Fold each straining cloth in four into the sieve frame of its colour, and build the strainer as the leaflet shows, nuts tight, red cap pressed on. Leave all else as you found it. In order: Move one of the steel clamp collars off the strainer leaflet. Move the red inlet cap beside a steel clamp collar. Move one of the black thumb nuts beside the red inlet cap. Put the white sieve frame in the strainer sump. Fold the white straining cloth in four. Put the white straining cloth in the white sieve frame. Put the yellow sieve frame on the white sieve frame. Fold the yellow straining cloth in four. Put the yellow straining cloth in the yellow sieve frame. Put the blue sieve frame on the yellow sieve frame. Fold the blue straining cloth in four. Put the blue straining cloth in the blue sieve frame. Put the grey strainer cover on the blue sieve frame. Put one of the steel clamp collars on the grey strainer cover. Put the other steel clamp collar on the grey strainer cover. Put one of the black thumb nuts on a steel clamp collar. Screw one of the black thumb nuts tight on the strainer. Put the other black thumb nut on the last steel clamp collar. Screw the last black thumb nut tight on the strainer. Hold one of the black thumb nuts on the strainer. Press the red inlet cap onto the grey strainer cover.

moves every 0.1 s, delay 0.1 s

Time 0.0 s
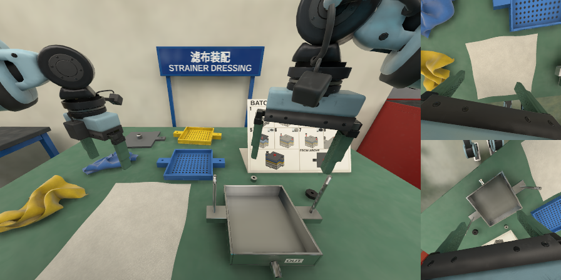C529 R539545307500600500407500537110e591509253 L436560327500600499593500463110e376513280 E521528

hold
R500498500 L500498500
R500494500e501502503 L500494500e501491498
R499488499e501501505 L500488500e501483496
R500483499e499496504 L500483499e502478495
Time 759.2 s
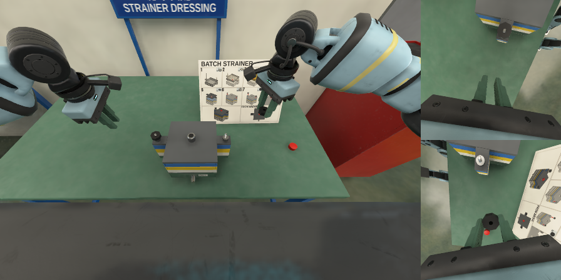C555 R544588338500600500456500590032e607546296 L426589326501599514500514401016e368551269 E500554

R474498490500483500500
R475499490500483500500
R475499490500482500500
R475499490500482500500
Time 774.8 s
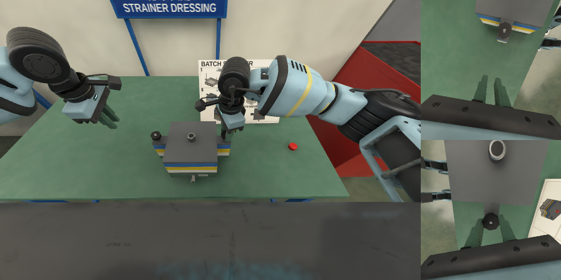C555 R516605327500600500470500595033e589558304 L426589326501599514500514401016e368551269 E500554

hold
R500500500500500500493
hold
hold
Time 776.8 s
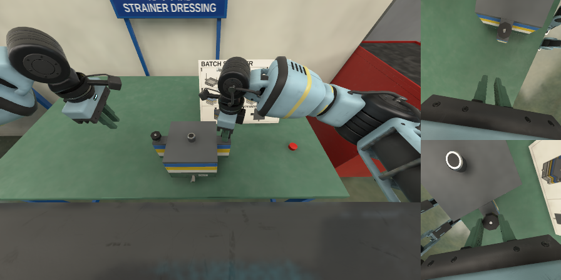C555 R516605327500600500533500594033e588560303 L426589326501599514500514401016e368551269 E500554

R500500500500515500500
R500500500500515500500
R500500500500515500500
R500500500500515500500
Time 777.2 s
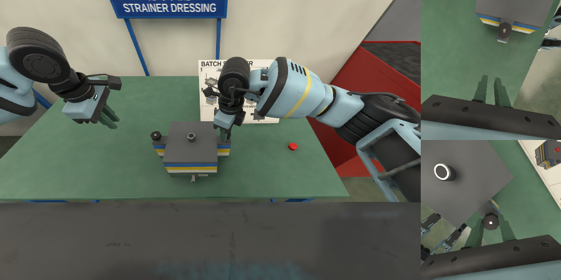C555 R516605327500600500551500586033e588560303 L426589326501599514500514401016e368551269 E500554

R500500500500516500500
R500500500500513500500
R500500500500507500500
hold
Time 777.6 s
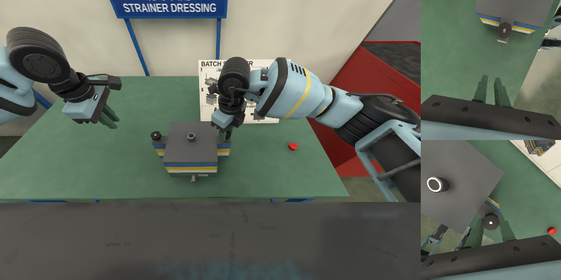C555 R516605327500600500567500574033e588561303 L426589326501599514500514401016e368551269 E500554

hold
R500500500500505500500
R500500500500520500500
R500500500500532500500
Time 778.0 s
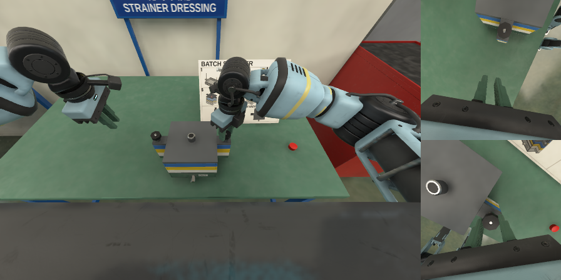C555 R516605327500600500577500564033e588561303 L426589326501599514500514401016e368551269 E500554

R500500500500536500500
R500500500500537500500
R500500500500537500500
R500500500500537500500
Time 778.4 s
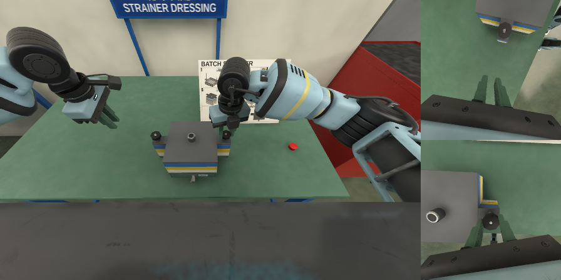C555 R516605327500600500599500514033e588563303 L426589326501599514500514401016e368551269 E500554

R500500500500537500500
R500500500500537500500
R500500500500537500500
R500500500500537500500
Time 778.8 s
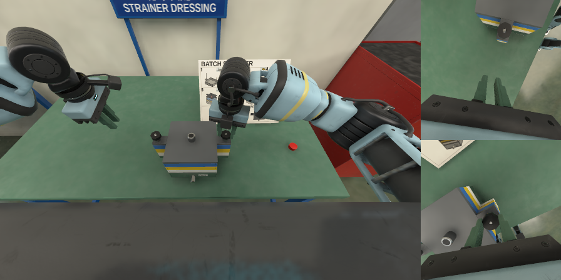C555 R516605327500600500594500466033e587564303 L426589326501599514500514401016e368551269 E500554

R500500500500537500500
R500500500500537500500
R500500500500537500500
R500500500500537500500
